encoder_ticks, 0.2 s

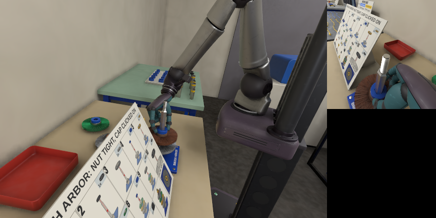R joints -55 33 -39 127 93 60 -101, 320 269 129, -40 25 -88, 53 85 0, 22, tips 15 20 124, 15 72 125, 6 43 66, -10 40 59, -21 40 53. Torso joints 654. Base. Camera 61 796 478, 40 -82 -41, -87 -48 11
1423,2429,1609,3489,3102,2727,895,22,15,20,124,15,72,125,6,43,66,-10,40,59,-21,40,53,654,0,0,2048

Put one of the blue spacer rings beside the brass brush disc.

1423,2426,1608,3489,3099,2727,898,8,16,33,122,17,59,123,6,43,64,-10,41,57,-21,40,52,654,0,0,2048
